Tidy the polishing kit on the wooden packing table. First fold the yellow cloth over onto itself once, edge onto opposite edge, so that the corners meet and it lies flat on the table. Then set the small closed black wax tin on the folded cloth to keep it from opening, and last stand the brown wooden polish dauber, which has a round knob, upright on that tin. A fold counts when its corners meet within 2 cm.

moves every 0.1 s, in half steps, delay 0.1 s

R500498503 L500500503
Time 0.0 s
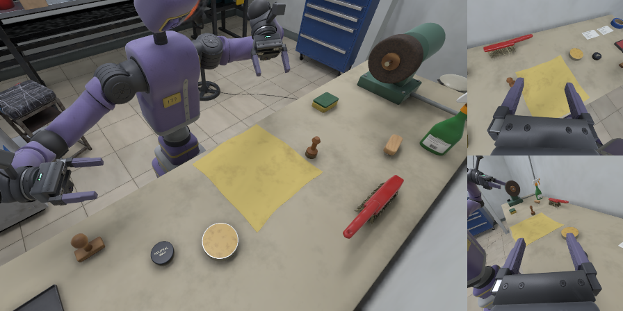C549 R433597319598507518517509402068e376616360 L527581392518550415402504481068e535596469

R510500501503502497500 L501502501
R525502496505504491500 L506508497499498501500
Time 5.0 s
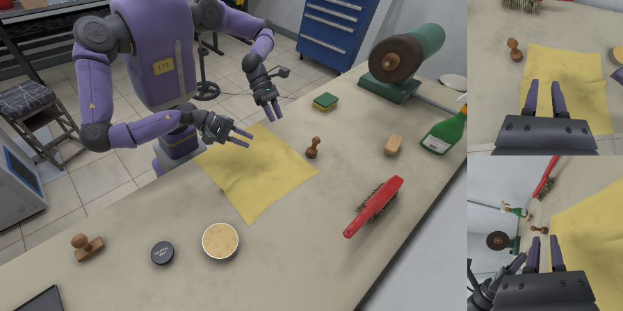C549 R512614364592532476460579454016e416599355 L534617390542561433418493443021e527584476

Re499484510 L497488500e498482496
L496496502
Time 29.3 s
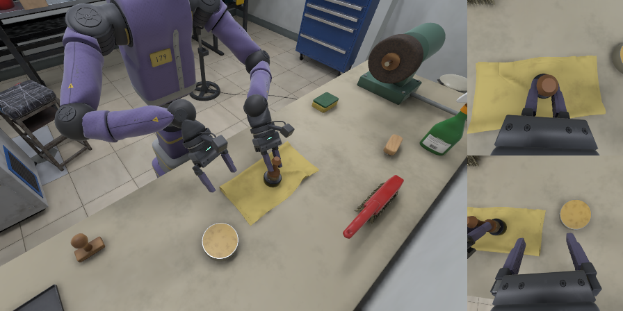C549 R495620333549576458435499424068e415584348 L531635354532573440412499452034e520596439

hold
hold
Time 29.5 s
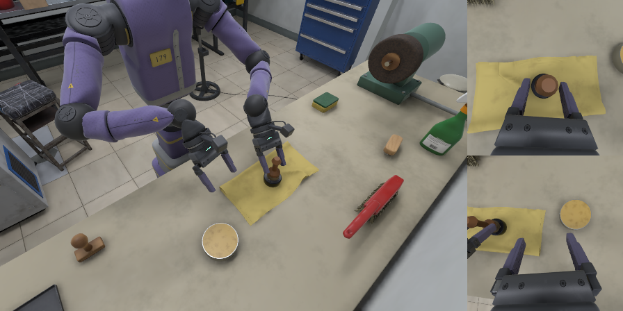C549 R495620333549576458435499424068e415584348 L531635354532573440412499452049e520596439

L496496504
L492484514
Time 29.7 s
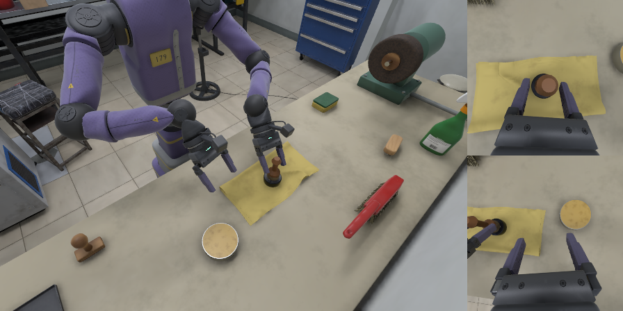C549 R495620333549576458435499424068e415584348 L531634354533573440412500452049e520596439

L488470524
L483454533
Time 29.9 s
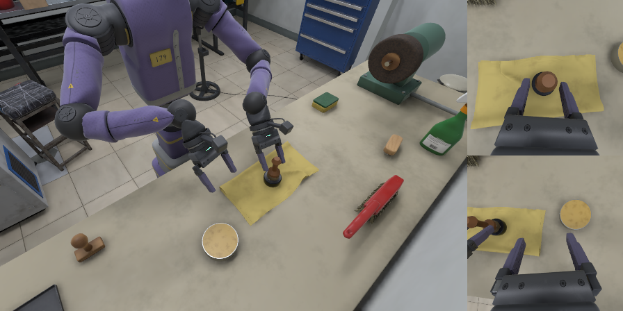C549 R495620333549576458435499424068e415584348 L530631356533573440412500452049e521596441

L478444537
L478438537
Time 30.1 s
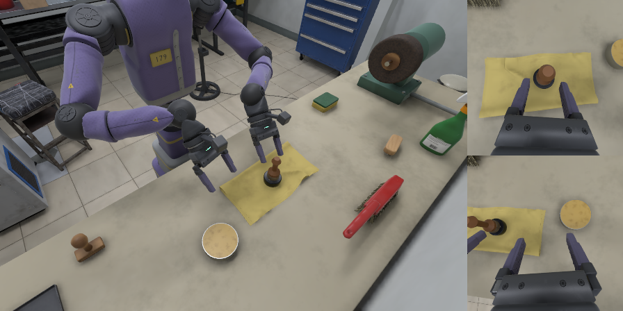C549 R495620333549576458435499424068e415584348 L528625360533573440412500452049e523594444

L481436534
L484444529
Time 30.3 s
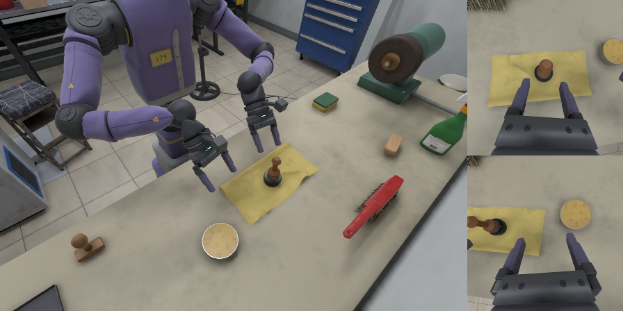C549 R495620333549576458435499424068e415584348 L526618364533573440412500452049e525592446

L488458522
L493476510
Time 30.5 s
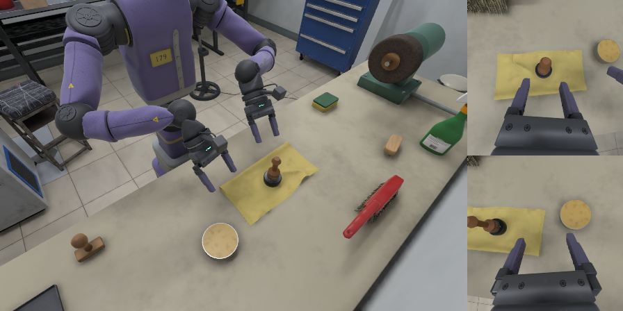C549 R495620333549576458435499424068e415584348 L524614366533573440412500452049e526590447

hold
hold
